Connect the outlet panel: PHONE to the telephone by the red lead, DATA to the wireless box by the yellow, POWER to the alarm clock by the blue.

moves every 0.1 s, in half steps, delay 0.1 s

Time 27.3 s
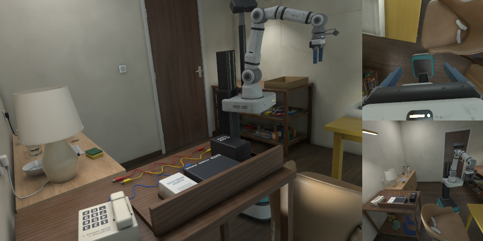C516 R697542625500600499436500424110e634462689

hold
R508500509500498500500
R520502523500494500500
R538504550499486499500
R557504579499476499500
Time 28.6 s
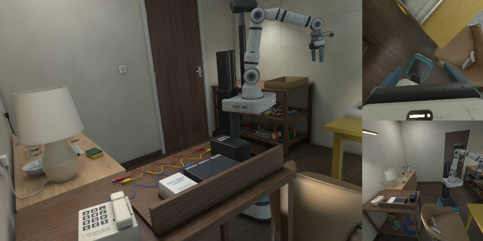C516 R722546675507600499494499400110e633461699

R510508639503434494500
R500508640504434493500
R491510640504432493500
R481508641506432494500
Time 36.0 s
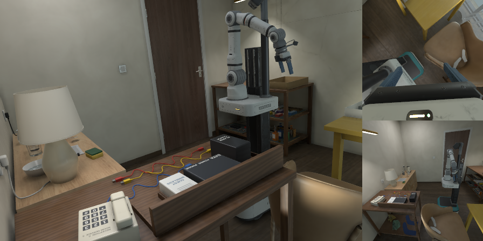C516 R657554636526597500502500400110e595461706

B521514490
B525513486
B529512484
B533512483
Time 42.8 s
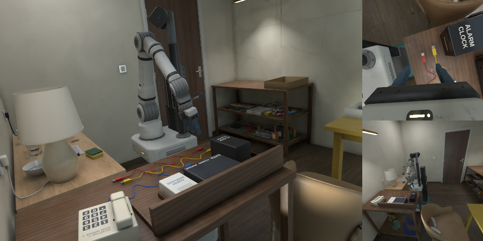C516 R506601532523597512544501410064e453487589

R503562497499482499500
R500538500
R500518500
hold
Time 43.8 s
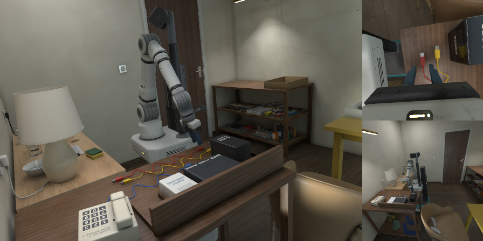C516 R507614531522597514553500415034e460491578

R511542506
R506534503
R503524503
R501510501
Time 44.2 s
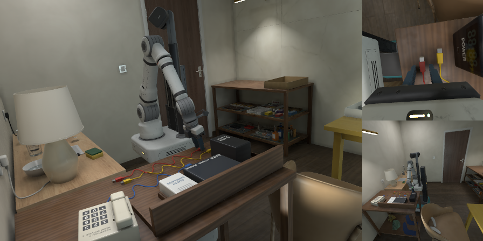C516 R509622532521597515554501416034e464494573

R500504500
hold
hold
R500500500500500500466
hold
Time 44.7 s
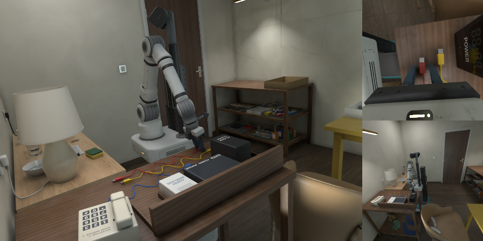C516 R510623533521597514554501416034e465495572

hold
hold
hold
hold
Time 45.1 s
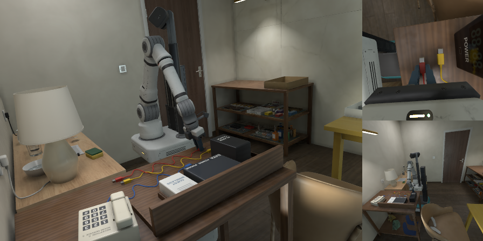C516 R510623533521597514554501416014e465495572

R499490499
R499476493
R495462472500510500500
R489454440500528500500
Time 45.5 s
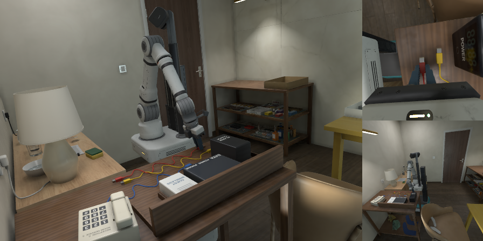C516 R509620532521597514554501416014e464494573

R483456416500548500500
R476468406500560500500
R472484408499564501500
R469494410499566501500
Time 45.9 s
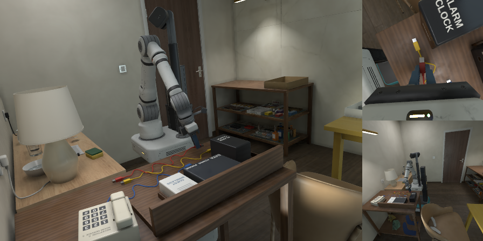C516 R505612515525597507522501402014e459493572

R467498415497566500500
R464500418497566500500
R463504419499568501500
R461506423500568500500
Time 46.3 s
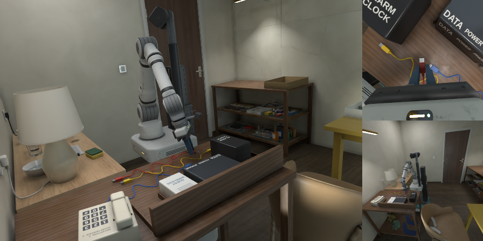C516 R498612498525597494476500403014e457495567

R461510426500566500500
R460512427499566501500
R464516432499564501500
R471518436499558501500
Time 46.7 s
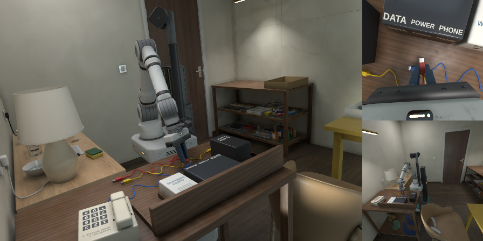C516 R490614482520597483434500425014e456498561

R484520449500540500500
R498516460500520500500
R505510476
R504504490
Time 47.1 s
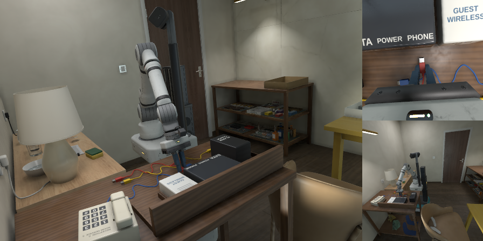C516 R488618473515597479418500443014e457503554

hold
R500500500
hold
R501498496
R504496490
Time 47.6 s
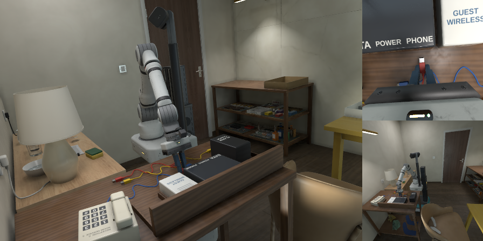C516 R488618472515597479418500443014e458504553

R509498483
R513500482
R513500485
R510498487
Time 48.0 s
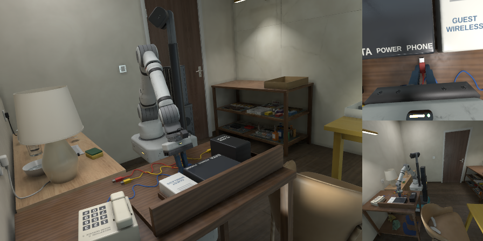C516 R490618469515597479418500443014e458505551

R507498487
R507500487
R509498486
R510498487
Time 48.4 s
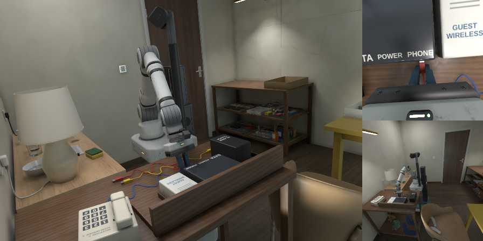C516 R492618466515597479418500443014e459506549

R510498487
R512498483
R510498485
R509498489497500500500
